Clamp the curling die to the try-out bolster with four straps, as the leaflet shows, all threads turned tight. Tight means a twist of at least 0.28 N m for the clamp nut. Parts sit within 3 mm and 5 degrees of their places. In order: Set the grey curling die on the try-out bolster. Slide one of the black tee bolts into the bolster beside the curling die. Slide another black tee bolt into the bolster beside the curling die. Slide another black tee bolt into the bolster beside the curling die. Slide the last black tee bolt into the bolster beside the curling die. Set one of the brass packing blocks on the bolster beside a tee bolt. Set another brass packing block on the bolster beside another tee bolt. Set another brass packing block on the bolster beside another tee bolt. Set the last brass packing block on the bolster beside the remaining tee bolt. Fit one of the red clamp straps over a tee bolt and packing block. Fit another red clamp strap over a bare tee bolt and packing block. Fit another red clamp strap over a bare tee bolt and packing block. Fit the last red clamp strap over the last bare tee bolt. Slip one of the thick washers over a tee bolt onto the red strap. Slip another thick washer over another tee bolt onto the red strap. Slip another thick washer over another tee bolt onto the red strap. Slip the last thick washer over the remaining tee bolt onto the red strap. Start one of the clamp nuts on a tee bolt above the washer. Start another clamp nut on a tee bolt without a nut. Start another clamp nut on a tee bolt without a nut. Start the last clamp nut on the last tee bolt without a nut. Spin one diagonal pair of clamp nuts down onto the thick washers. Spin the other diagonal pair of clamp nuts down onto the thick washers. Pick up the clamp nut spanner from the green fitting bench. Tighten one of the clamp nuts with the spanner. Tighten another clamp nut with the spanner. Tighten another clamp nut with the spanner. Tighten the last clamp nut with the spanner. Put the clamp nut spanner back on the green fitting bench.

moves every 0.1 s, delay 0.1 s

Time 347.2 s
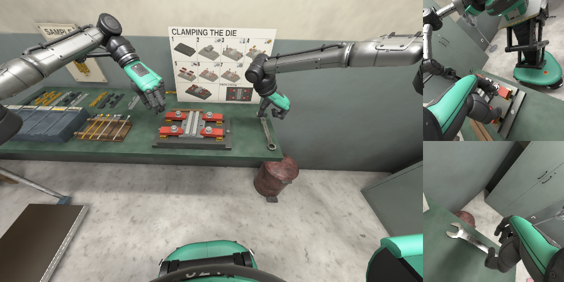C550 R562591363500600501600500501016t517525607i517569607m506543574r490540566l479539560e586514300 L455575351500600500417501556026t515474624i523433626m506432625r490460566l479461559e414533289

R500508499e503509501
R501516500e502514503
R501522501500501500500e499515504
R500524500e497513504
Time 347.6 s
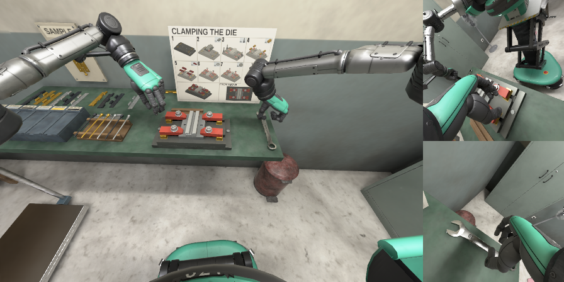C550 R562596363500600501600500501016t517525607i517569607m506543574r490540566l479539560e587516301 L455574351500600500417501556026t515474624i523433626m506432625r490460566l479461559e414532289

R499523500e496512504
R499519499e497513504
R500514499e499512503
R501507500e503509500
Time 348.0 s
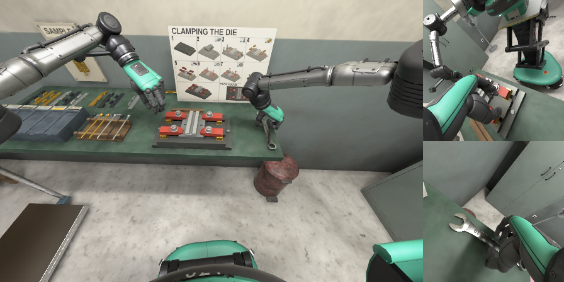C550 R562605363500600501600500500016t517525607i517569607m506543574r490540566l479539560e585522302 L455574351500600500417501556026t515474624i523433626m506432625r490460566l479461559e414533289

R501504500e503508500
hold
hold
R500500499
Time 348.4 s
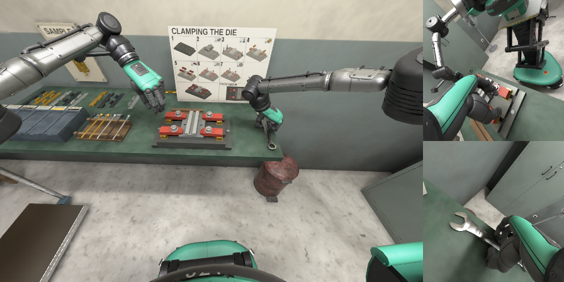C550 R562607363500600501600500500016t517525607i517569607m506543574r490540566l479539560e586525302 L455574351500600500417501556026t515474624i523433626m506432625r490460566l479461559e414532289

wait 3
Rt501505500i500495501
hold
Ri501495500
Ri501494500
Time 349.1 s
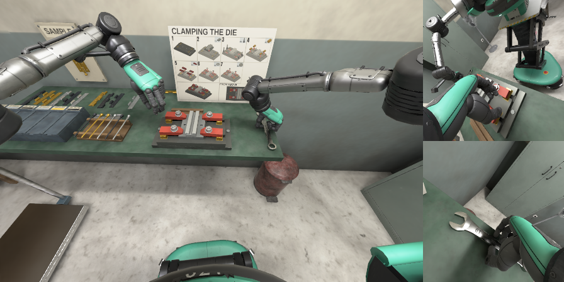C550 R562607363500600501600500500011t517528607i517565608m506543574r490540566l479539560e586525302 L455574351500600500417501556026t515474624i523433626m506432625r490460566l479461559e414532289

Rt500502500i501494500
Ri500495500
Rt500500499i500498499
Rt501504498i501496497m500500498r500500498l500500498
Rt501508496i502493495m500500497r500500497
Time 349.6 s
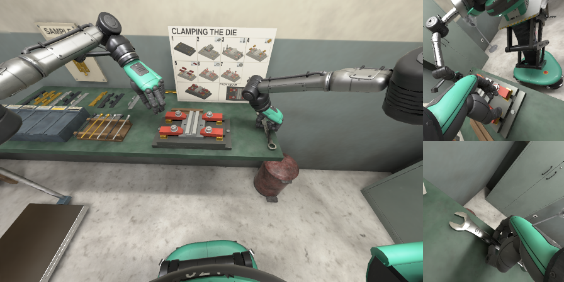C550 R562607363500600501600500500008t517529607i518561608m506543574r490540566l479539560e586525302 L455574351500600500417501556026t515474624i523433626m506432625r490460566l479461559e414532289

Ri502492495m500500497l501500497
Rt500508497i501491496m500500497r500500497
Rt500504499i501494498m500500497r500500497l501501498
Rt499502499i500495498m500500497l500500498
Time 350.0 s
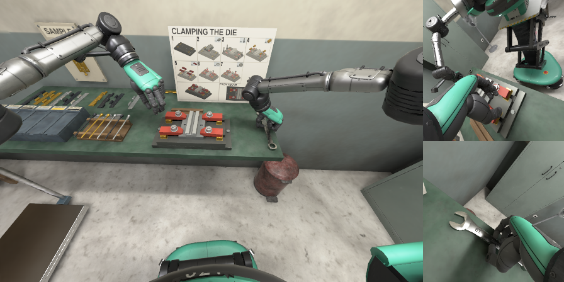C550 R562607363500600501600500500005t518531606i518561608m506543570r490540562l479539556e586525302 L455574351500600500417501556026t515474624i523433626m506432625r490460566l479461559e414532289

Rt500502499r500501498l500501498
hold
hold
hold
Rm500500501r499500501l500500501
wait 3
